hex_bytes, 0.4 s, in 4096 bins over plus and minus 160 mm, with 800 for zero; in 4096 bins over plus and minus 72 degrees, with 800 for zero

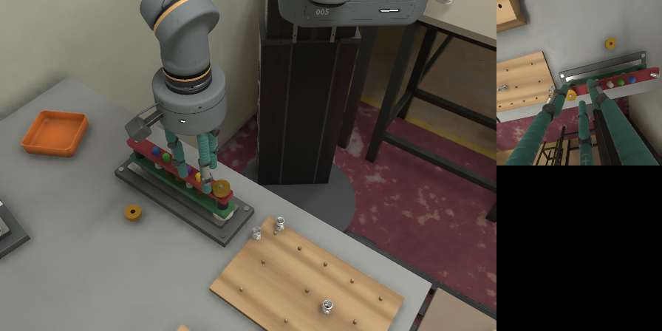R -81 593 476, 0 100 -1, -99 0 14, 45. Base. Camera 737, 0 77 64, 100 0 0

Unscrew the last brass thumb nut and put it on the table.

7C06908548027F8A60A5F800800800
